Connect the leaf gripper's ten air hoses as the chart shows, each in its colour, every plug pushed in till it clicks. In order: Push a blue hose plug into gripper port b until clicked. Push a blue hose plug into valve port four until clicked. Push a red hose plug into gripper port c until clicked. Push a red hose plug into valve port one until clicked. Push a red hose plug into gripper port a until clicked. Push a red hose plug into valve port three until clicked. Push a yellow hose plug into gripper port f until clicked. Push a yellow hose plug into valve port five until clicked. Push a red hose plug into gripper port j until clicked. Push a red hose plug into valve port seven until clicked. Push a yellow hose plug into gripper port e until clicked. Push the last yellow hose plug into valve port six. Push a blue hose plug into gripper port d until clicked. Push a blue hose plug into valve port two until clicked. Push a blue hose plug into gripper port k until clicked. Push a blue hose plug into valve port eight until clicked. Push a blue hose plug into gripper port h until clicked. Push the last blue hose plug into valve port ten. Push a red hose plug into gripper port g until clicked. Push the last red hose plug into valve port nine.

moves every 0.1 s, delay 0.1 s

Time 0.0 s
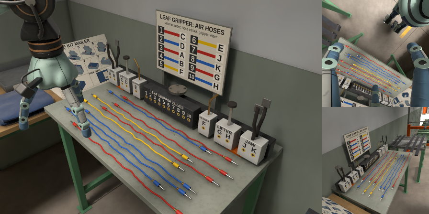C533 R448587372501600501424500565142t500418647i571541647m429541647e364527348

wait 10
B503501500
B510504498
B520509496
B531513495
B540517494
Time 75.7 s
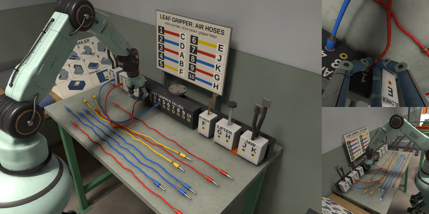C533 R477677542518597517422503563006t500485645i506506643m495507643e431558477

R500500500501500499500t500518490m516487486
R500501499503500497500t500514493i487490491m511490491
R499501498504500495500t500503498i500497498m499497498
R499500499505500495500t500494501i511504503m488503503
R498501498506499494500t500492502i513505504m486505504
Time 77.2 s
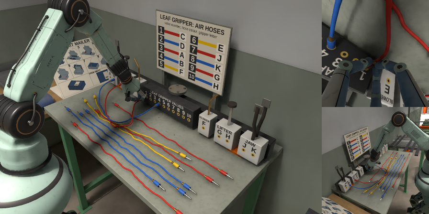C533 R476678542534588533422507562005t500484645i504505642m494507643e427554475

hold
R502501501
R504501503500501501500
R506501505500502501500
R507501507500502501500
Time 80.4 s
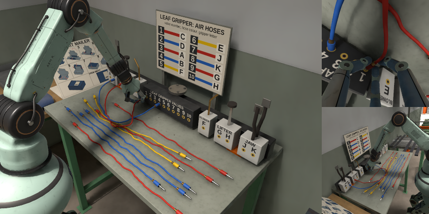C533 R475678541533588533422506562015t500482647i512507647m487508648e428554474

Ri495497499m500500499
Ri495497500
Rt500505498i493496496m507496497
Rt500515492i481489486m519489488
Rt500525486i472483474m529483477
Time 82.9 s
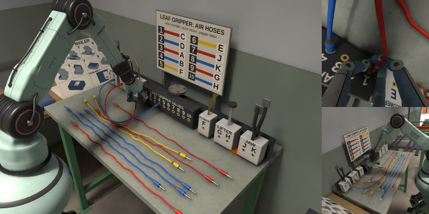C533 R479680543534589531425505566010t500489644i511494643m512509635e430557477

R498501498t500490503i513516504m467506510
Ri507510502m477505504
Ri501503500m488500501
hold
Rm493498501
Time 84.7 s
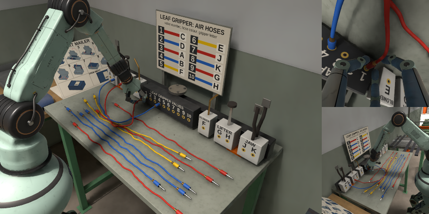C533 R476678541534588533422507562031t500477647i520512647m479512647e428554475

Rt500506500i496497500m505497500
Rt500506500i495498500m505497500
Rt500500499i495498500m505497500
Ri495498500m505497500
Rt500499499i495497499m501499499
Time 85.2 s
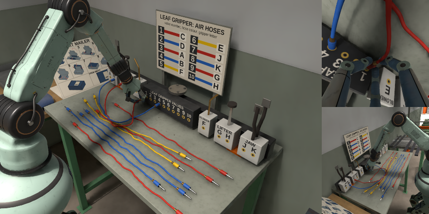C533 R476678541534588533422507562017t500484647i514508647m486508647e428554475

Ri495497500
Ri495497500
Rt500507497i493495495m510494495
Rt500519491i479487484m524486485
Rt500528483i469481470m534480472
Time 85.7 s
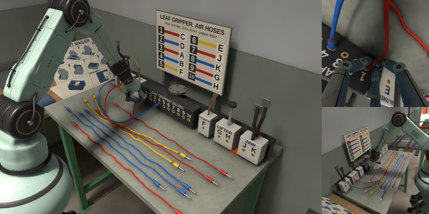C533 R476678541534588533422507562012t500482647i509506647m488507646e428554475

Rt500530481i468481469m532479470
Rt500527483i472482474m527481475
Rt500530481i471481471m527480473
hold
R499499500
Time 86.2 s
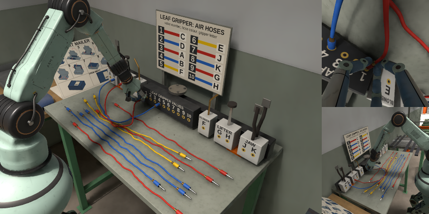C533 R476678541534588533422507562004t500484646i505505644m497507643e428554475

hold
Ri470481470
hold
hold
hold
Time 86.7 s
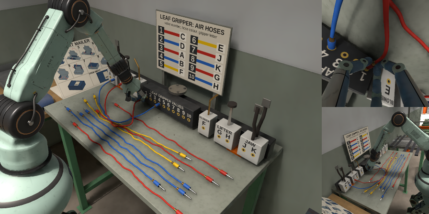C533 R476678541534588533422507562004t500483646i505504644m497507643e428554475

hold
hold
hold
hold
hold
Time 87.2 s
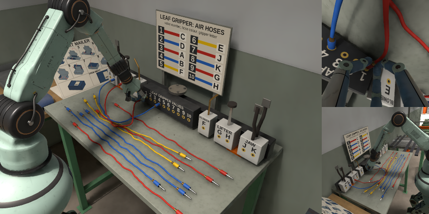C533 R476678541534588533422507562004t500483646i505504645m497506643e428554475

hold
R501499501
R502499502
R503499504501501500500
R505499505
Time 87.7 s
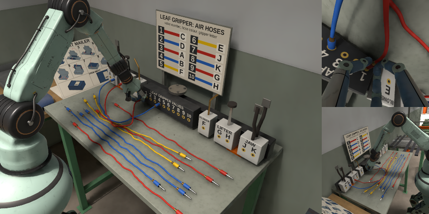C533 R476678542534588532422507562004t500483646i505504645m497507643e428554475

R506499506501501501500
R507499508
R506499508501500500500i468481469m526479473
hold
hold
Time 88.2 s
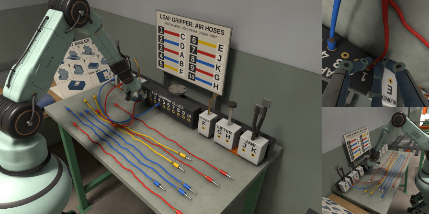C533 R477678542533589532424505565005t500484646i508504645m499507642e428555475

R508500508501500500500
R510500510502500500500
R511499511502500500500
R512500512
R512500512502500499500i465481468m522479475
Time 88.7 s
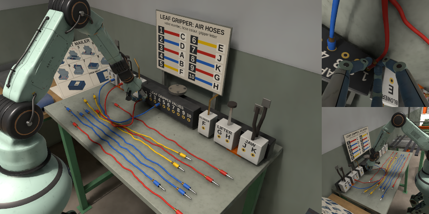C533 R477678543533589532425504566007t500484646i510504646m501507642e429555476

R511500512
Ri464481467
hold
hold
R502500502
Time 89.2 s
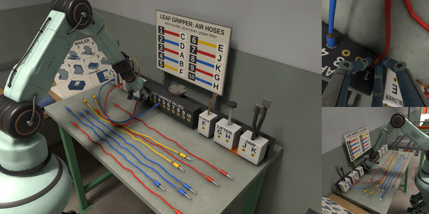C533 R479678545534589532426504567007t500484646i511505646m502507641e429556476

R498500499
R498500498
R499500499500499500500i465481468m522480476
Rt500521488i474486479m514485485
Rt500506496i493497493m496496498
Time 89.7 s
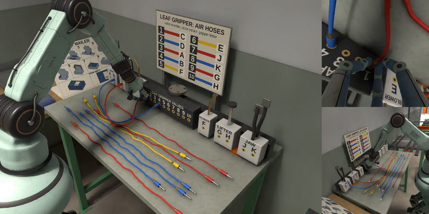C533 R479678544534588533425504567007t500484646i510505646m502507642e429556476

Rt500495500i508506500m482504504
R499500499t500493501i511507501m481505505
R498499497t500493501i512506502m484506505
R497499497t500496501i507503501m487503503
R497499497t500499500i502501500m489501502
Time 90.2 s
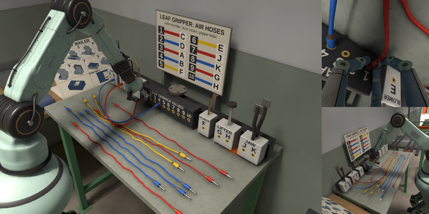C533 R478678544534588533425504566025t500478646i519511646m487511645e429555476

R497499497t500501500i499500500m491500502
R498499498
hold
Rm498499501
R500500500m499499500
Rm500499500
Rm501498500
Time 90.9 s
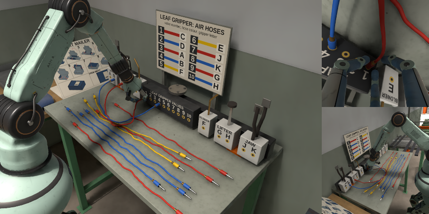C533 R477677543534588533425504566032t500477646i520512647m477512648e428554475

hold
R501501500m502498499
Rm502499499
hold
Rm501500500
Rm501500500
R498493498
R494481494501499499500
R487472487499500499500
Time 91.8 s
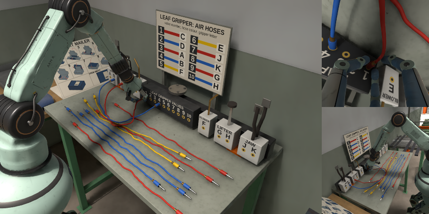C533 R477676542534588533425504566030t500477646i520512647m480511647e428554474

R477469479494501500500m500501500
R472473474489501502500
R470480471485501506500
R471487472485501510500
R473489474486501514500
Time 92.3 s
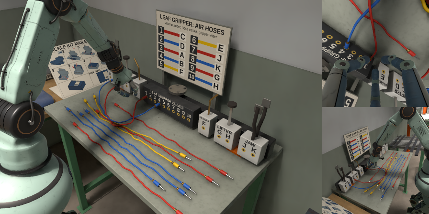C533 R465662530532593521426511566030t500477646i520512647m480512647e418542463

R475491476489501515500
R477492478492501515500
R480493481494501514500
R483495484496500511500
R489497490498500507500
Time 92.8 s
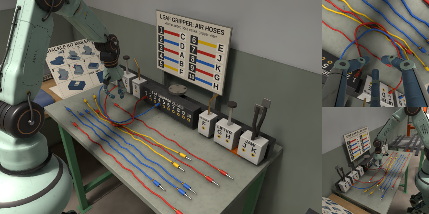C533 R451657517508600503425503566030t500477646i520512647m480512647e415538457

R495498495
hold
hold
hold
B502502500
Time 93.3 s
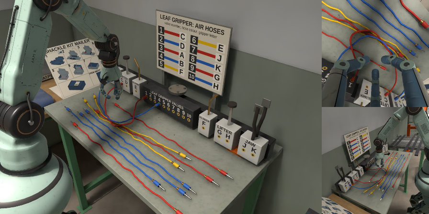C533 R448656514502600502424500566030t500477646i520512647m480512647e415537455

B509508500
B516514500
B517516500
B511511500
hold
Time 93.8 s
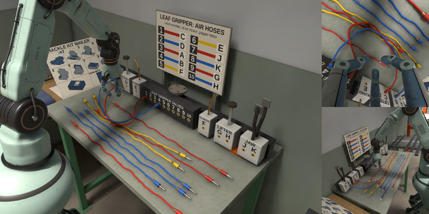C533 R449657522501600502425500566030t500477646i520512647m480512647e415537463

hold
hold
hold
hold
hold
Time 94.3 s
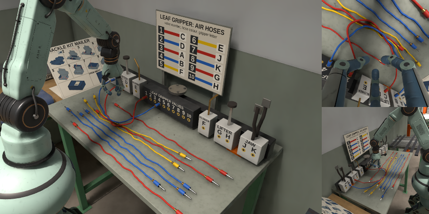C533 R449656523501600502424500566030t500477646i520512647m480512647e415537464

hold
R501511508499497501500
R502522517498493501500
R502523518498482501500
R501518514499471501500
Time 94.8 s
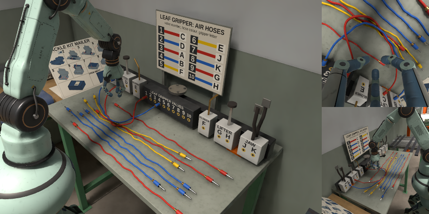C533 R449661526500600500421500562030t500477646i520512647m480512647e418541469

R500515510500466501500
R500512510501466500500
R500511509501467500500
R501511509501466500500
R501511509501466500500
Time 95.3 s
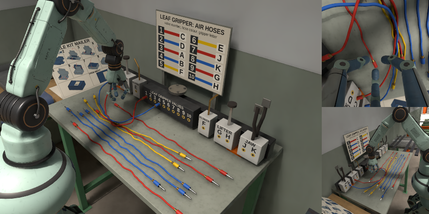C533 R449669532500600499400500507030t500477646i520512647m480512647e421546477

R501512508501466500500
R501512508501466500500
R501513509501466500500
R500513509500469500500
R500513508500473500500
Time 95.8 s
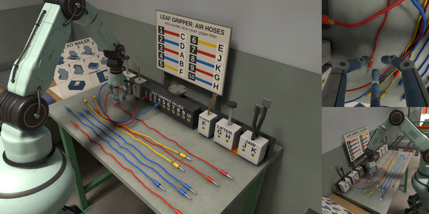C533 R450676537500600501416500445030t500477646i520512647m480512647e423551483

R501513507500480500500
R500513505500487500500
R500507504500493500500
R500502502
hold
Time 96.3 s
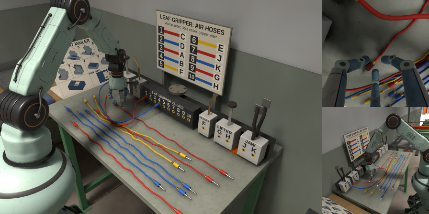C533 R450682541500600500439500420030t500477646i520512647m480512647e425556487

hold
R493502502
R487505504500501500500
R486506504
R489506503
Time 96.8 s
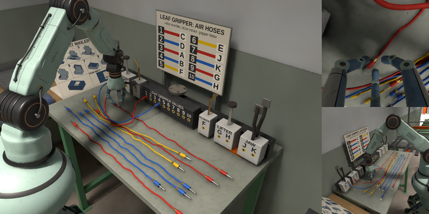C533 R446684542500600500439500421030t500477646i520512647m480512647e424556488

R495508502t500505498i493496497m507496497
R499511501t500504500i496497500m504497500
R500510500t500505498i493496497m507496497
R500506500501500499500t500502501i499499501m501499501
R499503498505500495500t500503501i498499501m502499501
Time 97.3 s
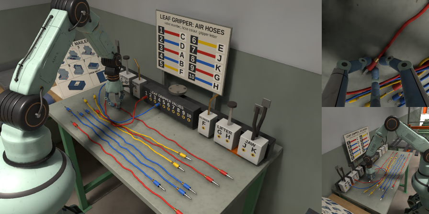C533 R444688543500600500439500421018t500482645i514509645m486508645e423559491

R498502498509500492500t500497502m497502502
R498502498506500494500i498498501
R499503499502500498500i497498501
hold
Ri497498500
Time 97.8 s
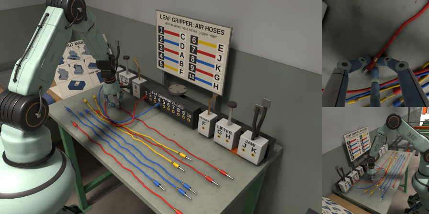C533 R444688542509599509439512421017t500479647i511506646m486507645e421556489

Ri497498500
hold
Ri497499501
Ri497499501
Rt500500499
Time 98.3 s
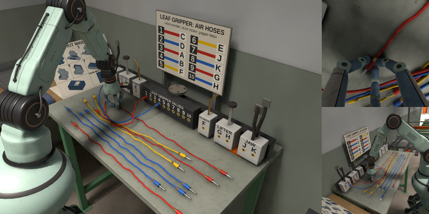C533 R444688542509599509439512421015t500479647i508504646m486508645e421556489

Ri496498500
R499503501t500507497i495497497m504498498
Rt500515494i486492490m514493493
Rt500522490i479488483m522488486
Rt500521489i480485482m520489486
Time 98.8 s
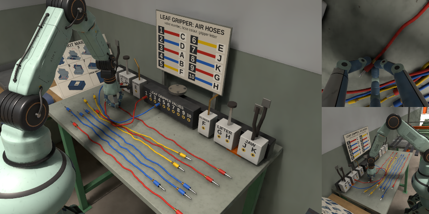C533 R444688542509599509439512422007t500482646i503504644m491505643e421556489

Ri480486482m518490487
R500500499t500520489
hold
R500499500t500518491i482487485m516491489
Rt500514494i487489490m511494494
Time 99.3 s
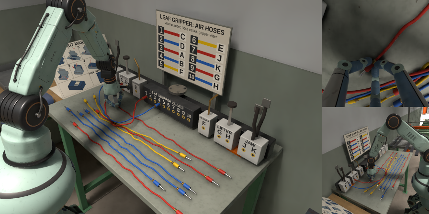C533 R444688542509599509439512422005t500483645i502504644m492505643e421556489

hold
hold
Ri486489489m512493493
hold
R500494500501500499500
R500480500503500499500t500515493
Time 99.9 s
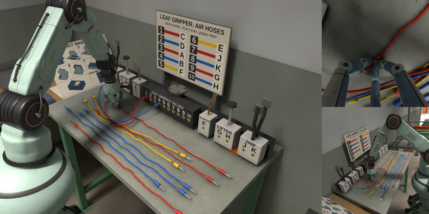C533 R444688542508599509439512422006t500483646i503504645m491505643e421556489

R496468504504504499500
R489463513504511500500
R482470523501518501500
R476483532498523503500t500517491i483487486m514491490
R474494536497527503500t500519490i481486484m517490488
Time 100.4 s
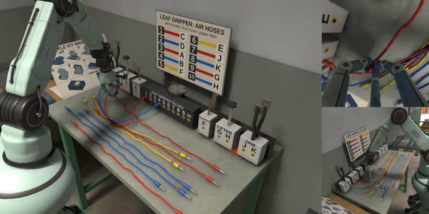C533 R440673548511599512428516433006t500483646i503505645m491505643e415548483

R475499535496529502500t500521489i479485482m519489486
R476499533496530502500
R477499531496530501500
R478500531497531499500i479484482
R478501532497531498500
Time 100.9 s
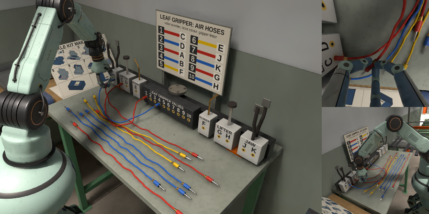C533 R426671566510599499403510479005t500484646i502505644m492505643e409558496

R477501534498532497500
R477502536500532496500
R479505537501531496500
R486509537502527496500
R496513533503522497500
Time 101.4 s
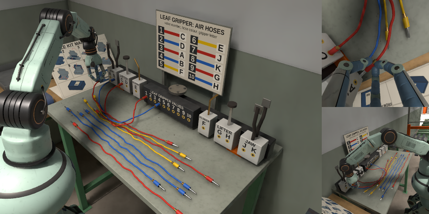C533 R414672584512599490408515537005t500484646i502505645m492505643e402576510

R505515523504515498500
R509512513503508499500
Rt500518490i481485484m517490488
Rt500514493i485488489m512492493
hold
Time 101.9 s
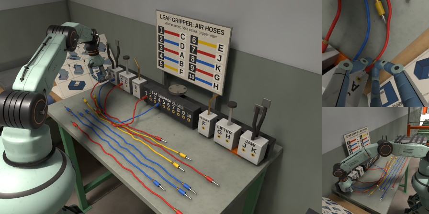C533 R415678594513599490420516558005t500484646i502505645m492505643e401592517

Rm512492492
Rt500515493i485488488m513492492
R501500502499500501500
R502499504497499503500
R503499505496499504500
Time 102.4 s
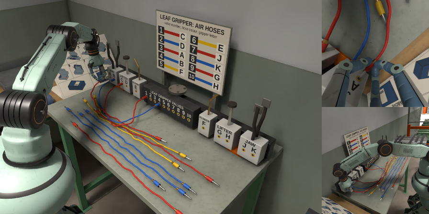C533 R415677595512599490420516558006t500483646i502505645m491505644e401593517

R504499504497499503500
R504500503t500516492i484487487m515491491
R504500503i485488488m513492492
R504500504
R504500504501500499500m513492491
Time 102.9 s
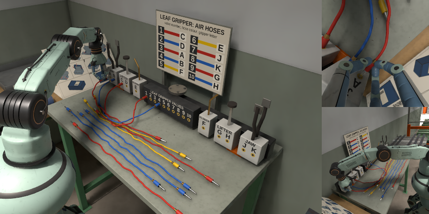C533 R416677597508599486419515556005t500483646i502505645m491505644e402603520

R504500504502500497500
R503500503504500496500
R503500504506500494500i483487487m514491491
R504499504508500491500t500519490i481486484m517490488
R504499504509500491500t500521489i478484481m519489486
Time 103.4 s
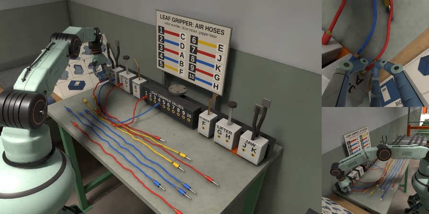C533 R418677598514599491420516557005t500483646i503505646m492505644e402599519

Rt500522488i477484480m520488485
hold
hold
R500500500502500498500t500520489i479484481m518488486
R499500499504500496500t500511494i491491491m509493494
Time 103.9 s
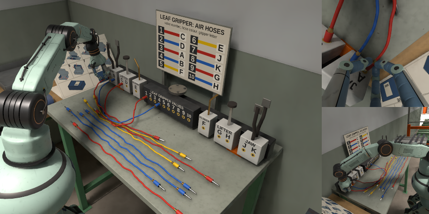C533 R419677599522598499421518559005t500484646i502505646m492506644e400592517

R498500499505500495500t500499499i508501499m495501500
R499500499506499493500t500494500i517506501m489505502
R499501498508499491500t500493501i518507502m489506503
R499502498510500490500t500498501i503499503m500500503
R499502498509499490500t500499500i498498501m502499501
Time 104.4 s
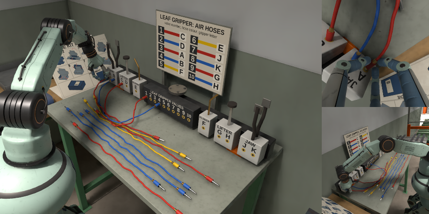C533 R419677599533594509423521560022t500479646i515509646m484509645e398583514

R500502499508499491500t500501500m504497500
R500501500i494497500m505497500
R499501500502500499500i495497500m505497500
R500500500i495497500m505497500
Ri494497499m501499499
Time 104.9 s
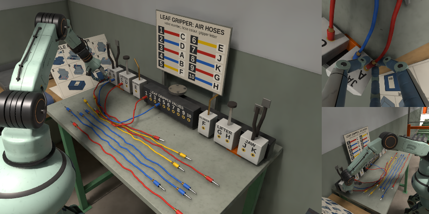C533 R419678599543588520425522562016t500478647i511506647m488507647e395578512

Rt500502499i497498498m503498498
Rt500513494i484491489m516490489
Rt500524487i473484476m529483477
Rt500530482i467480467m534480468
hold
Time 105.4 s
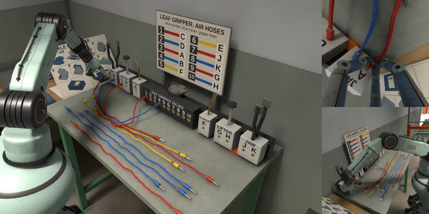C533 R419678599543588520425522562006t500482645i505504645m493505645e395578512

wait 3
R500499499
hold
hold
R501499502
R503499505500501500500
R505499507501502500500
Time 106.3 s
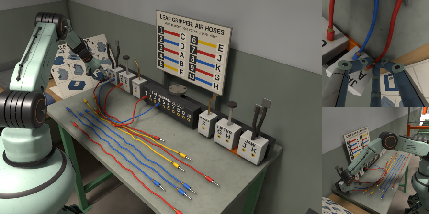C533 R419678599543588520425522563005t500483645i505504645m494505645e395578512

R507500508502502500500
R509500509502502500500
R511500510
R511500511501501500500
R509500510
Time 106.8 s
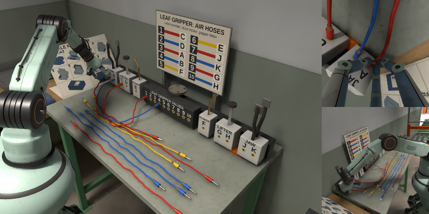C533 R421678601544588520428521566005t500483645i505504645m495505644e396581513

R508499508501500500500
hold
hold
R503500502
R499500499
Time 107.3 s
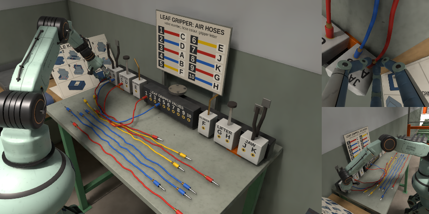C533 R422678602543588519429520567005t500483645i508504646m498505643e396582514

R499501498t500527483m528480471
R499500499m527481472
R500500500t500520489i475486479m519485482
Rt500506497i495497494m500497496
Rt500496501i511506500m485505502
